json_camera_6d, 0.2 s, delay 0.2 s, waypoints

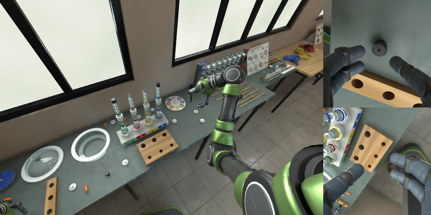R 184 -30 728, -26 61 75, 87 48 -9, 34, tips 0 -26 145, 12 25 147, -12 25 146. L -693 554 673, 9 74 67, -65 -47 60, 32, tips 0 25 145, 12 -24 147, -12 -24 146. Base. Camera 1691, 0 -67 -74
{"right": {"position": [0.184, -0.030, 0.728], "rotation": [0.417, -0.631, 0.654, 0.872, 0.481, -0.091], "gripper": 0.034, "thumb": [0.000, -0.026, 0.145], "index": [0.012, 0.025, 0.147], "middle": [-0.012, 0.025, 0.146]}, "left": {"position": [-0.693, 0.554, 0.673], "rotation": [-0.756, 0.486, -0.438, -0.648, -0.467, 0.601], "gripper": 0.032, "thumb": [0.000, 0.025, 0.145], "index": [0.012, -0.024, 0.147], "middle": [-0.012, -0.024, 0.146]}, "base": [0.000, 0.000, 0.000]}

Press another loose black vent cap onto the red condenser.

{"right": {"position": [0.282, 0.062, 0.695], "rotation": [0.595, -0.562, 0.575, 0.750, 0.644, -0.147], "gripper": 0.034, "thumb": [0.000, -0.026, 0.145], "index": [0.012, 0.025, 0.147], "middle": [-0.012, 0.025, 0.146]}, "left": {"position": [-0.693, 0.555, 0.674], "rotation": [-0.757, 0.484, -0.439, -0.648, -0.471, 0.599], "gripper": 0.032, "thumb": [0.000, 0.025, 0.145], "index": [0.012, -0.024, 0.146], "middle": [-0.012, -0.024, 0.146]}, "base": [0.000, 0.000, 0.000]}
